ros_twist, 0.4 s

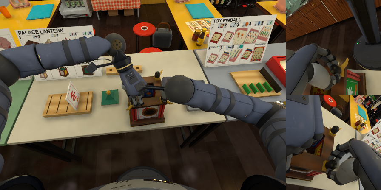R 433 -89 217, 0 0 -100, 99 -11 0, 18, tips 15 30 124, 23 64 125, 6 63 124, -10 40 63, -21 39 56. L 415 40 217, 0 0 -100, 79 61 0, 19, tips 15 -31 123, 23 -65 125, 6 -65 124, -10 -40 63, -21 -39 57. Base. Head 0 56. Camera 123 0 694, 56 0 -83, 0 -100 0

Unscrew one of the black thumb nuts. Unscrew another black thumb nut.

right_twist: {linear: {x: -0.001, y: 0.000, z: 0.000}, angular: {x: 0.01, y: 0.00, z: 1.90}}
right_gripper: {position: 0.003}
right_thumb: {thumb_x: 0.001, thumb_y: 0.003, thumb_z: 0.000}
right_index: {index_x: -0.001, index_y: -0.006, index_z: 0.001}
right_middle: {middle_x: -0.001, middle_y: -0.003, middle_z: -0.001}
right_ring: {ring_x: 0.000, ring_y: 0.000, ring_z: -0.007}
right_little: {little_x: -0.001, little_y: 0.000, little_z: -0.006}
left_twist: {linear: {x: 0.000, y: 0.002, z: 0.000}, angular: {x: 0.00, y: -0.01, z: 1.90}}
left_gripper: {position: 0.003}
left_thumb: {thumb_x: -0.002, thumb_y: -0.007, thumb_z: -0.002}
left_index: {index_x: 0.001, index_y: 0.007, index_z: -0.002}
left_middle: {middle_x: 0.000, middle_y: 0.009, middle_z: -0.004}
left_ring: {ring_x: 0.000, ring_y: -0.002, ring_z: -0.011}
left_little: {little_x: 0.001, little_y: -0.003, little_z: -0.006}
cmd_vel: {linear: {x: 0.000, y: 0.000}, angular: {z: 0.000}}
head: {pan: 0.00, tilt: 0.00}
